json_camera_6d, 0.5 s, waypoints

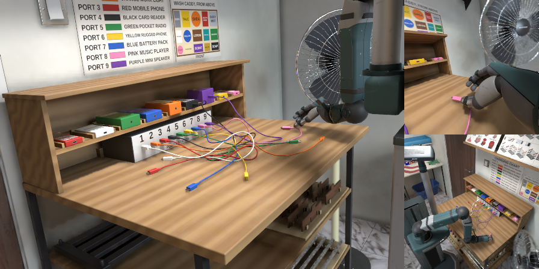R 342 -49 1284, -68 46 57, 29 -55 78, 26, tips 15 26 125, 24 67 126, 6 67 126. Base. Camera 1117, -8 -96 -25
{"arm": {"position": [0.342, -0.049, 1.284], "rotation": [-0.675, -0.696, -0.244, 0.286, -0.552, 0.783], "gripper": 0.026, "thumb": [0.015, 0.026, 0.125], "index": [0.024, 0.067, 0.126], "middle": [0.006, 0.067, 0.126]}, "base": [0.000, 0.000, 0.000]}

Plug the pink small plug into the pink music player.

{"arm": {"position": [0.316, -0.030, 1.296], "rotation": [-0.678, -0.682, -0.275, 0.248, -0.565, 0.787], "gripper": 0.014, "thumb": [0.015, 0.032, 0.125], "index": [0.024, 0.061, 0.126], "middle": [0.006, 0.061, 0.126]}, "base": [0.000, 0.000, 0.000]}
